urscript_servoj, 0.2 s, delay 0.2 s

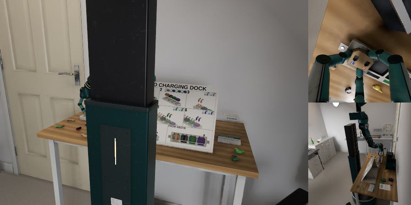R joints -60 19 57 29 -45 133, 271 410 37, 0 0 -100, 4 -100 0, 46, tips 0 -31 152, 29 17 152, -27 15 152. Torso joints 840. Base. Camera -760 -312 446, 92 28 -27, 30 -95 3
servoj([-1.0516, 0.3352, 0.9963, 0.5040, -0.7809, 2.3204])
rq_move(175)
set_thumb([0.000, -0.031, 0.152])
set_index([0.029, 0.017, 0.152])
set_middle([-0.027, 0.015, 0.152])
set_torso([0.840])
set_base([0.000, 0.000, 0.0000])

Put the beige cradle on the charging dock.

servoj([-1.0518, 0.3386, 0.9807, 0.5106, -0.7703, 2.3119])
rq_move(166)
set_thumb([0.000, -0.034, 0.152])
set_index([0.031, 0.018, 0.152])
set_middle([-0.030, 0.017, 0.152])
set_base([0.000, 0.000, -0.0001])
